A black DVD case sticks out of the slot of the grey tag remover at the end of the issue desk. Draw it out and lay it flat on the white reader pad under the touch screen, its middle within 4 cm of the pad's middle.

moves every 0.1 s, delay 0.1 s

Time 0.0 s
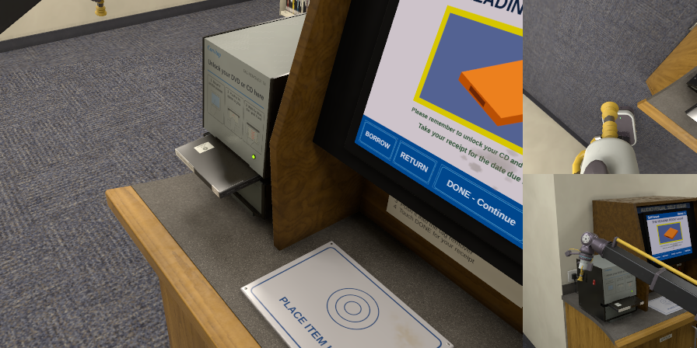C536 R411587525480594527597523490040e407551493

hold
R503501497501499498500
R507504492502498495500
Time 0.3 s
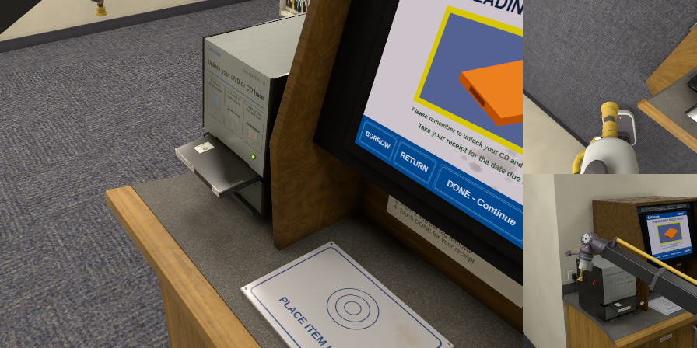C536 R411587525481594527597523491040e407551492

R513508485504497490500
R519511478506497485500
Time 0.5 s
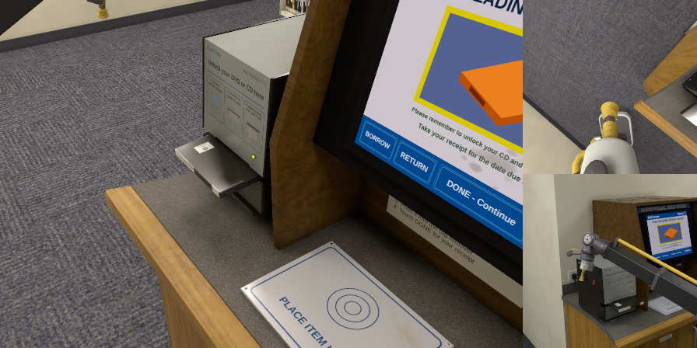C536 R414589522486595529598517493040e407552489

R523513474506496482500
R524514473506496481500
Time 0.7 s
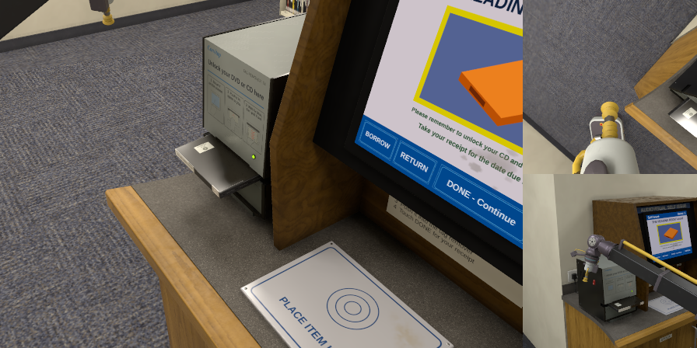C536 R418591517497594533600505496040e406555482

R525515474505496481500
R525516473505496481500
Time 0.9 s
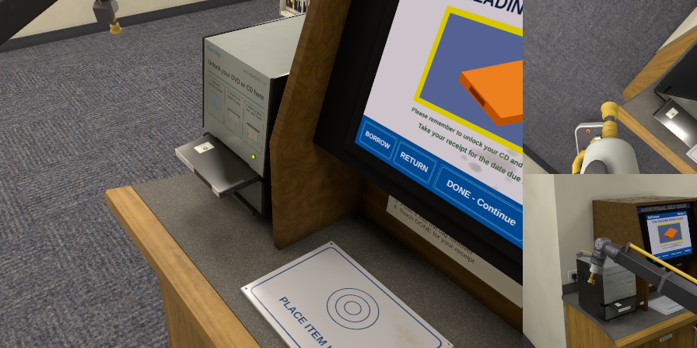C536 R423595512508593537600492499040e405558475

R526517472504496480500
R527518471504496480500
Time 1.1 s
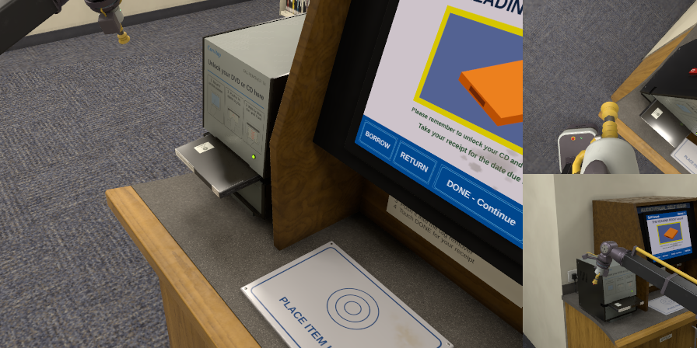C536 R429598506519589540598478501040e405563468

R529519469502496481500
R532521467500495482500
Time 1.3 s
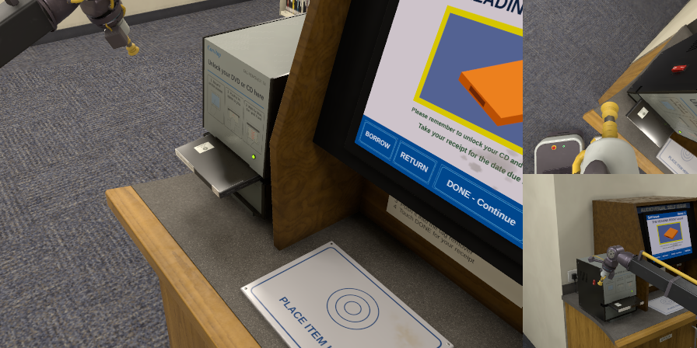C536 R434602500530585543594465504040e405568461

R535524464496494485500
R536526464492493491500
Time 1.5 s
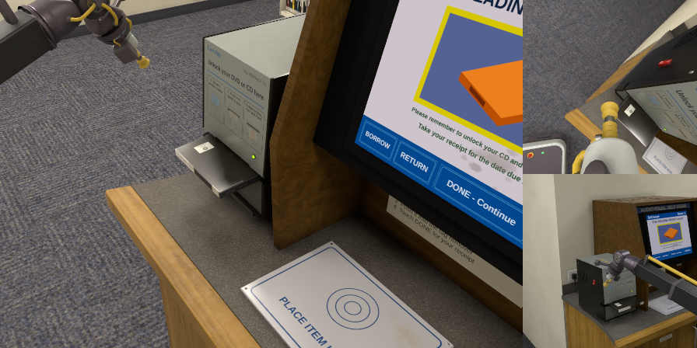C536 R442607493537582543589455508040e407574454

R535527465488492497500
R533527468486491503500
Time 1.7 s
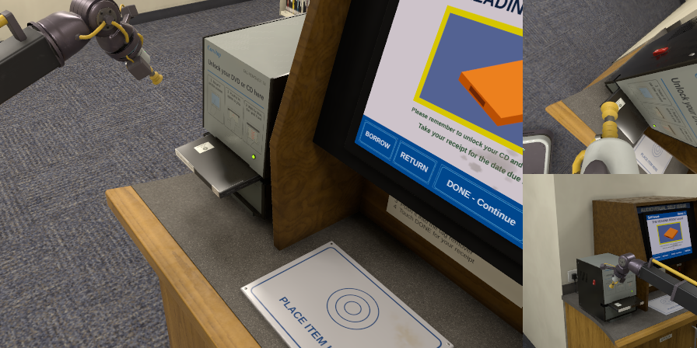C536 R449612486538584538587454517040e414578450

R531526471484491506500
R529526474484491508500
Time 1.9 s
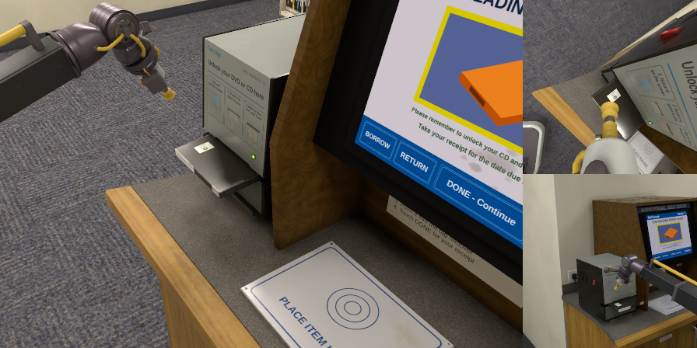C536 R456618479532589531587459527040e422580448

R527527477485490509500
R526527478486490510500
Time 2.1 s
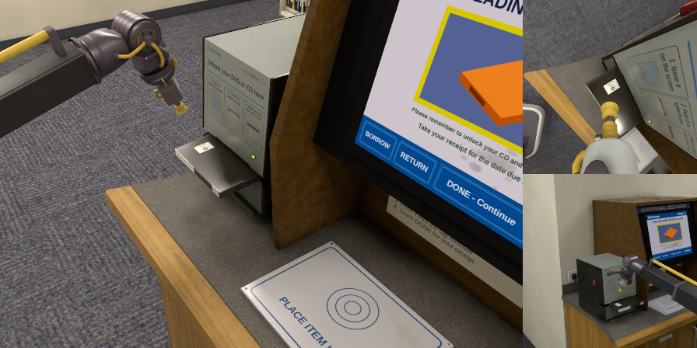C536 R461623475525594523587468537040e431583448

R524528480486489510500
R522529482486489510500
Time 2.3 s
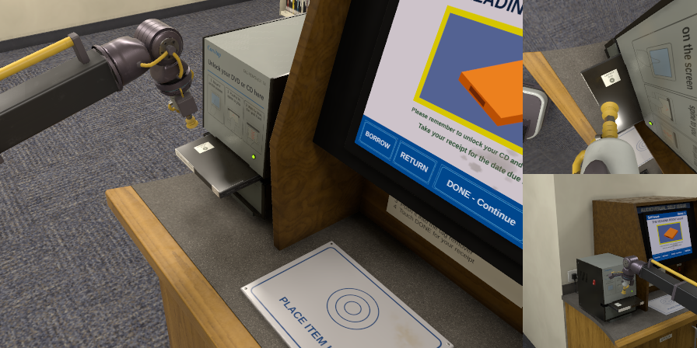C536 R466629470516597516586478547040e439587448

R518526486488491509500
R513521490491493507500
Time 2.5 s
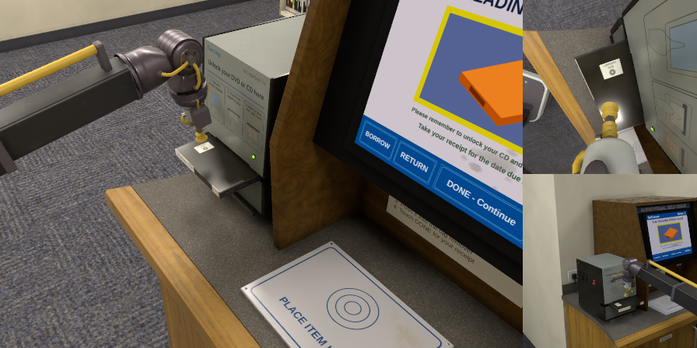C536 R470635467509599508583488554040e446591449

R507512495495496504500
hold
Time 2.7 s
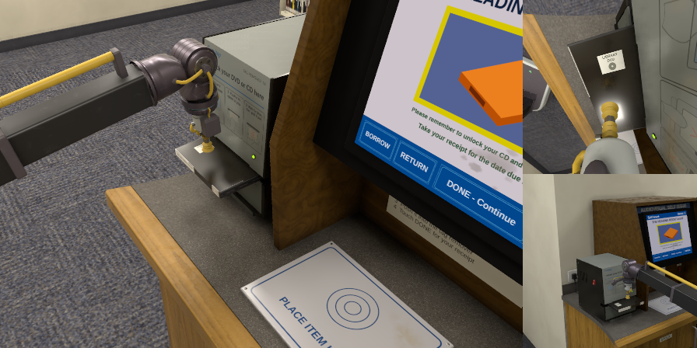C536 R472637466506600504582493557040e450593449

R500501500
R500500500
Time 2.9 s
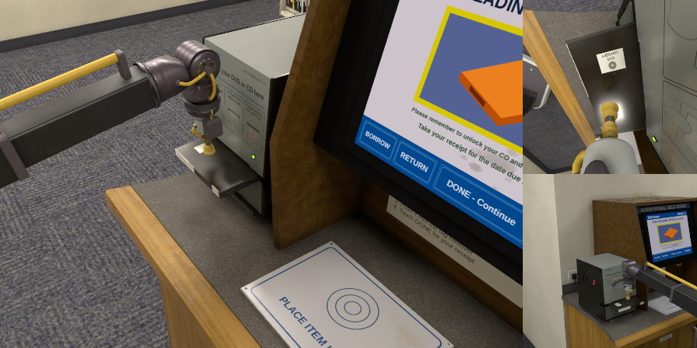C536 R472638466505600504582494557040e450593450

hold
R500501500500500500460
R500506501
R500512501
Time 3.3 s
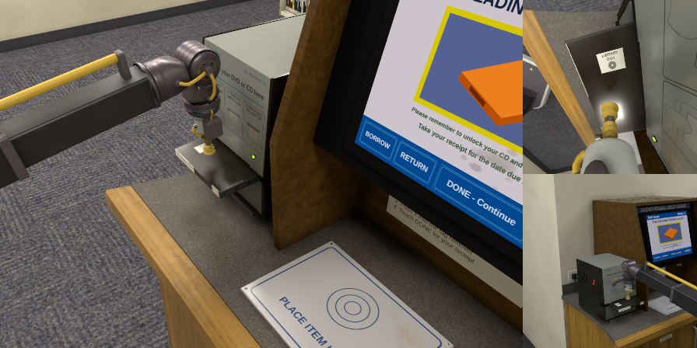C536 R472638466505600504582494557040e450594450

R501515501
R501515501
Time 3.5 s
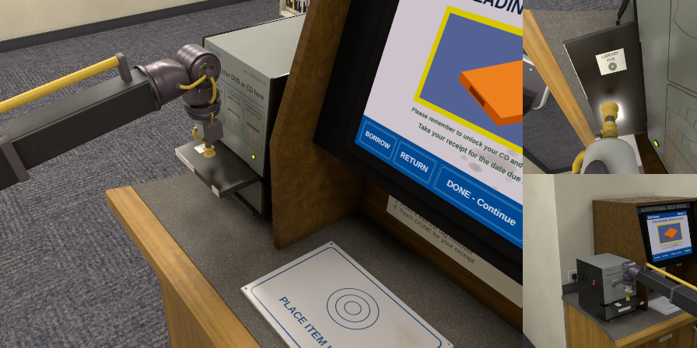C536 R472641466505600503582494557040e450597450

R501512501
R500510500
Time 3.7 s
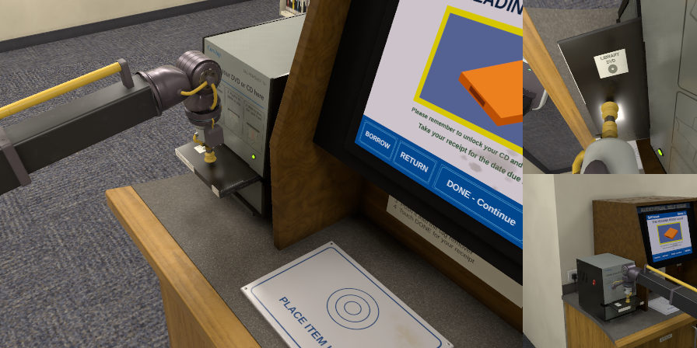C536 R473644467505600503582494557040e450599450

hold
hold
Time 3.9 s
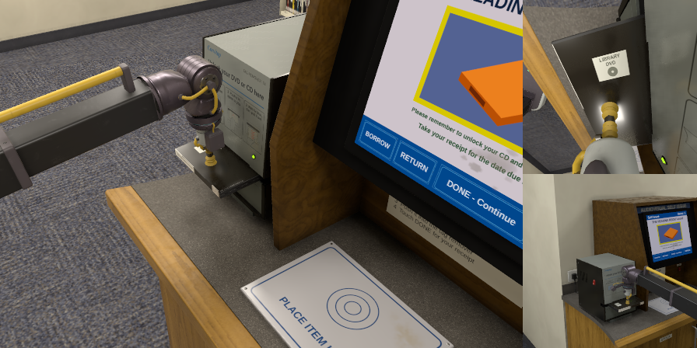C536 R473645467506600504582493557000e450600450

R496502497
R492501494
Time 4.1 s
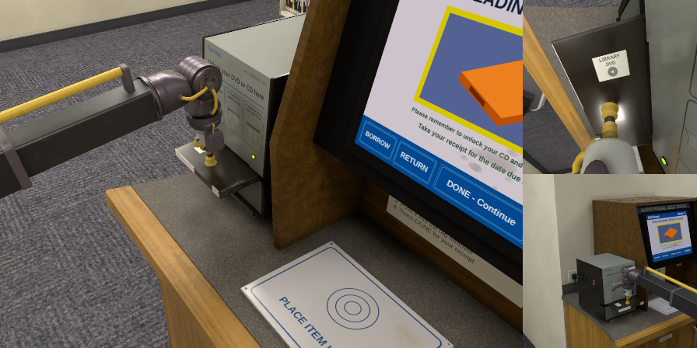C536 R473645467506600504582493557000e450600450

R483501488
R475501483
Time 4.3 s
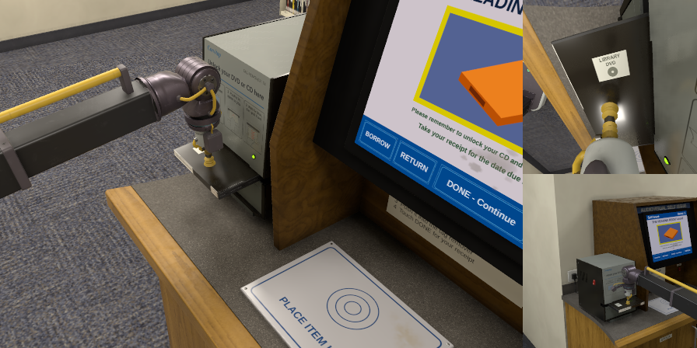C536 R471645465505600504582493557000e447600448

R468502478
R465502475
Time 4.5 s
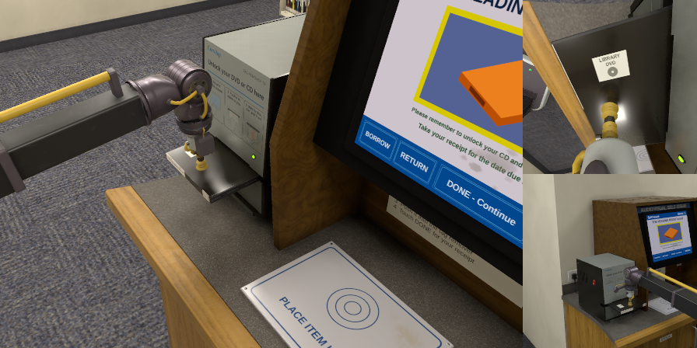C536 R465646461505600504582493557000e441601443

R471501479
R479501486
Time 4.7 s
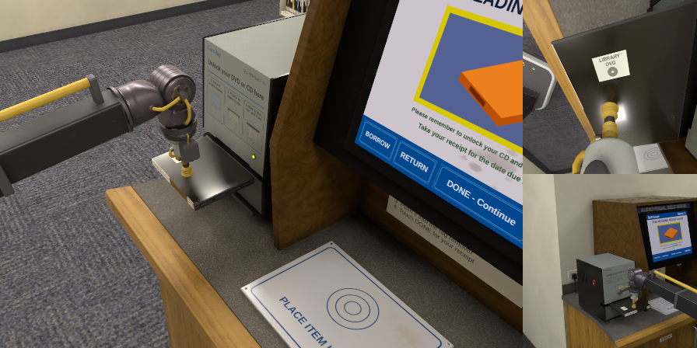C536 R458646456505600504582493557000e434601438

R490501494
R497500498
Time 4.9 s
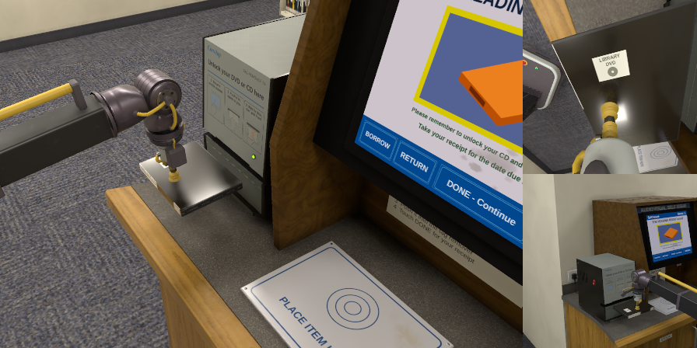C536 R454647454505600504582494557000e432601437

hold
hold
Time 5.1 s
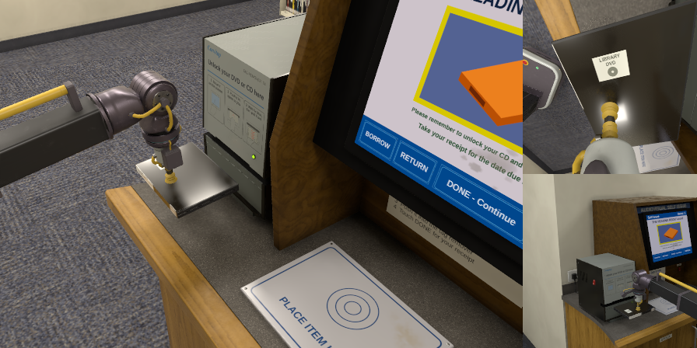C536 R454646453505600503582494557000e432601437

hold
R504500494
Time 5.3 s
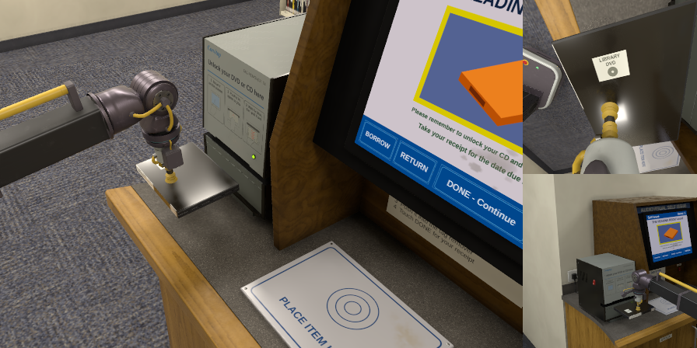C536 R454646454505600503582494557000e432601437

R509501487
R517503475
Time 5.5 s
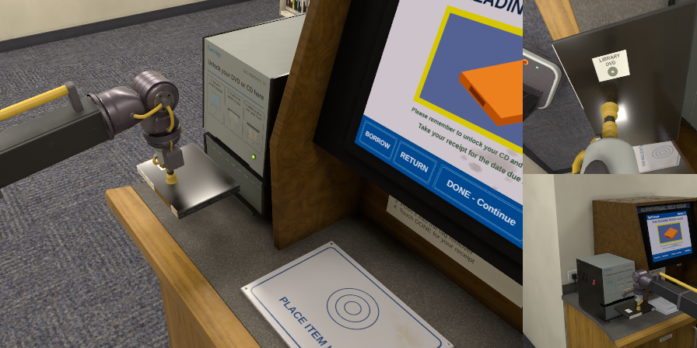C536 R456647451505600504582494557000e433602435

R523504466499500501500
R529505457
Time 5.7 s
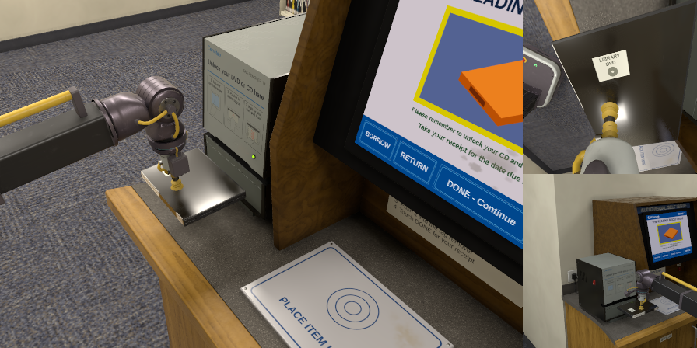C536 R460648445505600503582494558000e438602429

R531505455499500501500
R532506454
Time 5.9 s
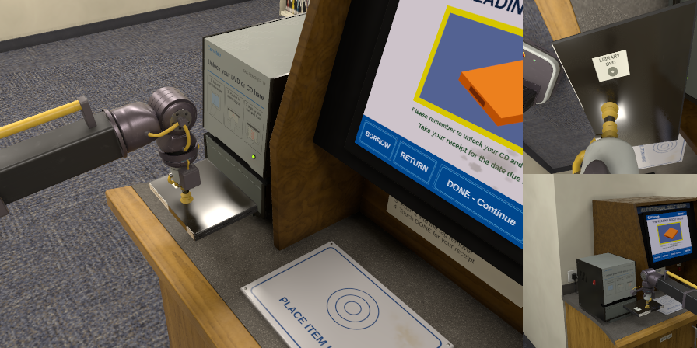C536 R467649435504600503582495558000e444603421

R532507455499500501500
R532508454
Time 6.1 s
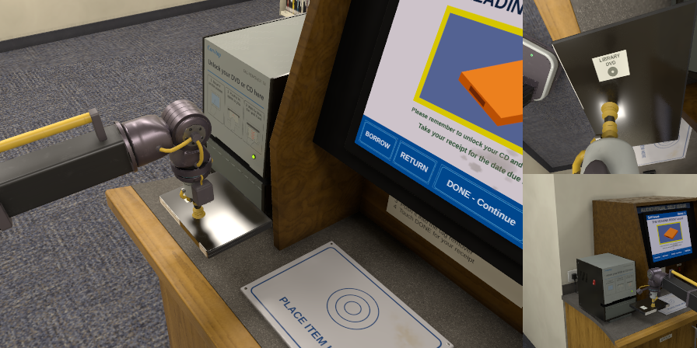C536 R473650426503600502582496558000e450605414

R532509454499500501500
R531510454499500501500
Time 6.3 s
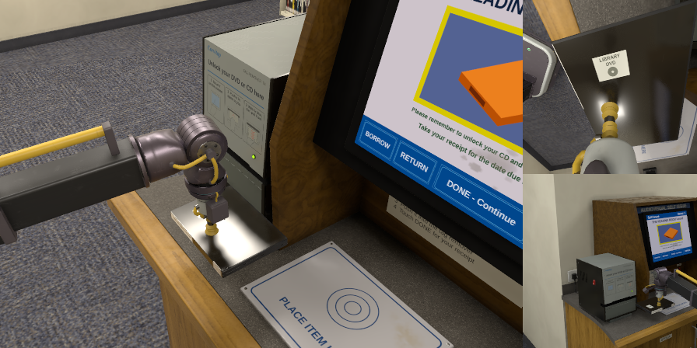C536 R480652417502600502582497558000e456606406

R531510455499500501500
R533510455499500501500
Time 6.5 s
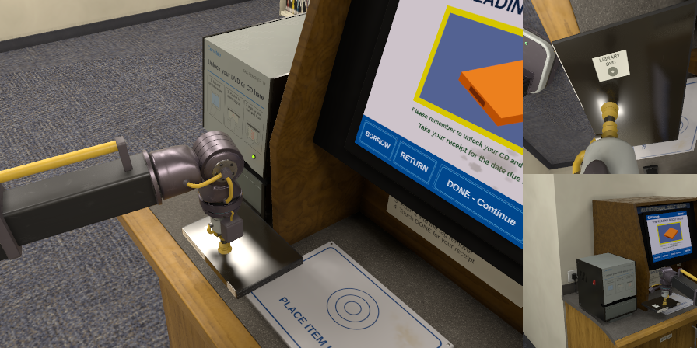C536 R486654408501600501582498558000e463608398

R535509456
R539509460499500501500
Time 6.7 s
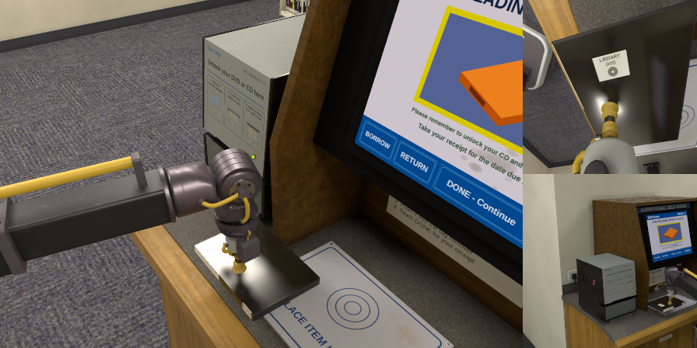C536 R494656399501600501582499558000e470610391

R543509466
R548509477
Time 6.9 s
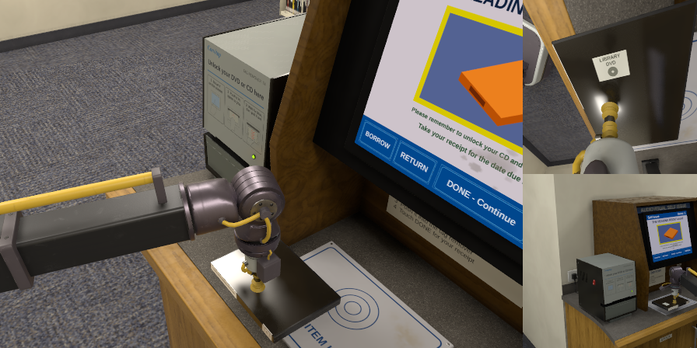C536 R502658391500600500582500558000e478611385

R552510486
R551512495
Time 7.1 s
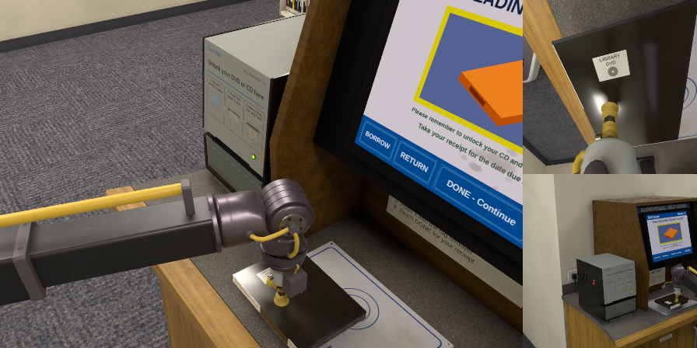C536 R513660388500600500582500558000e489613382

R546516501
R532518503
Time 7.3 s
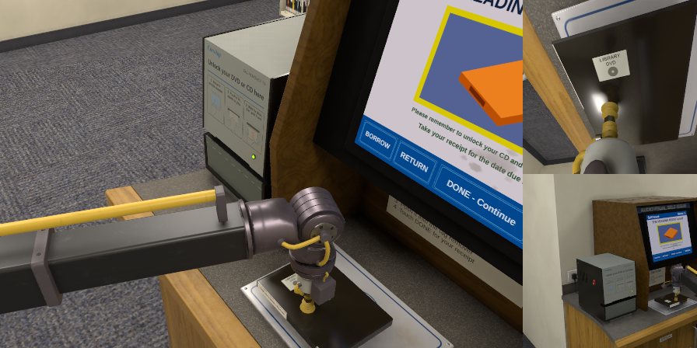C536 R523663388500600500582500558000e498616383

R517518502
R506515501
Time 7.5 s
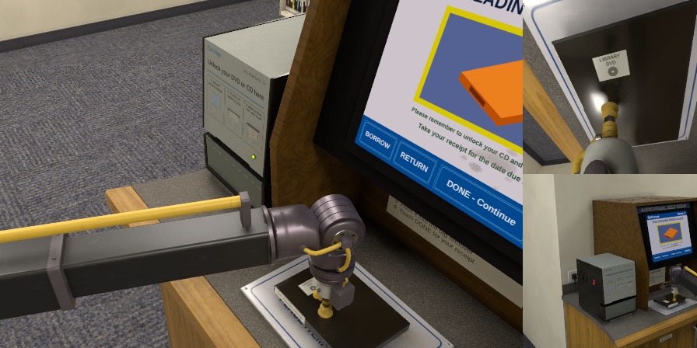C536 R527667389500600500582500558000e503619383

R502510501
R500505501
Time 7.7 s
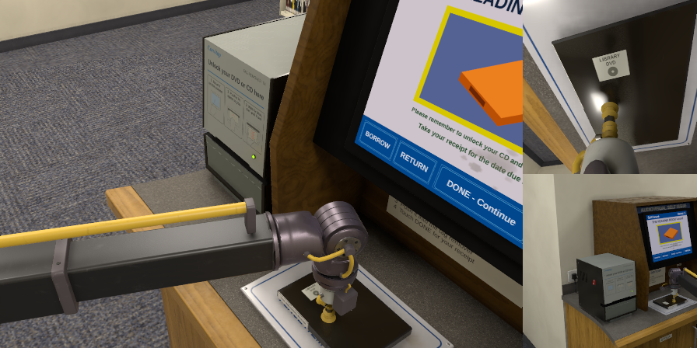C536 R527669389500600500582500558000e503621383

R500503500
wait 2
R500503500500500500530
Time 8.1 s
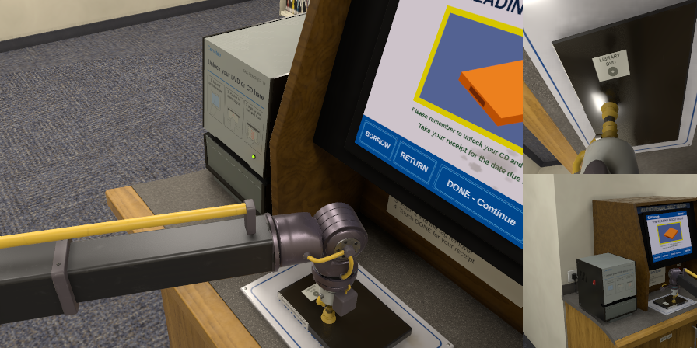C536 R527669389500600500582500558000e503621383

hold
hold
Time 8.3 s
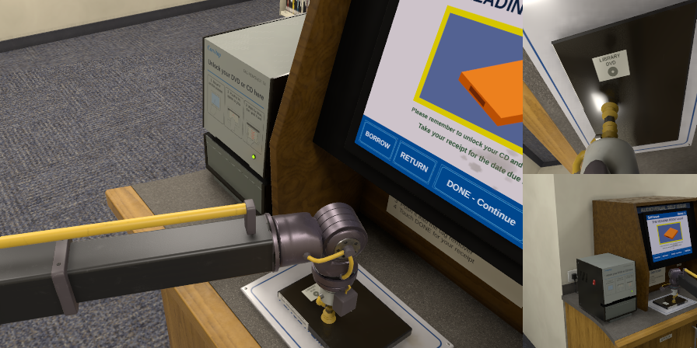C536 R527669389500600500582500558000e503621383

hold
hold
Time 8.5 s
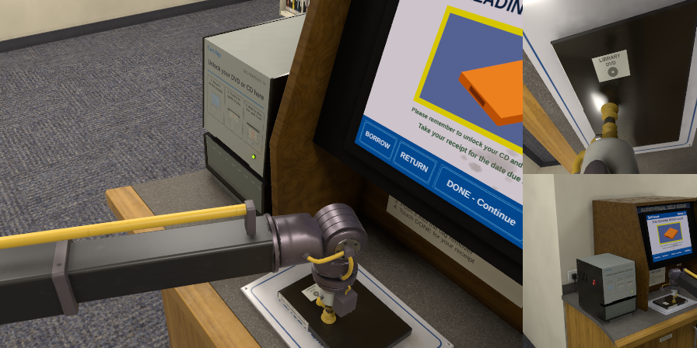C536 R527670389500600500582500558040e503622383

hold
R500497500
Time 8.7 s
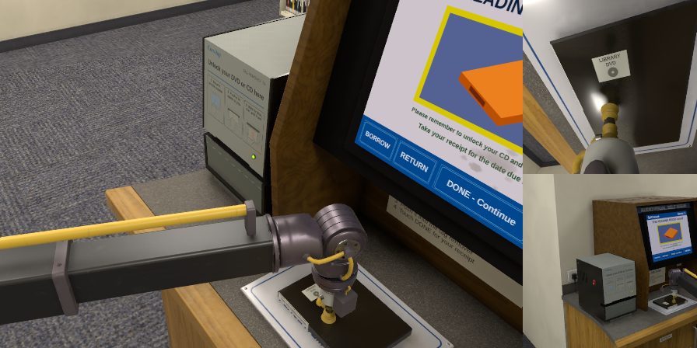C536 R527670389500600500582500558040e503622383

R500491500500500499500
R498483500501500495500
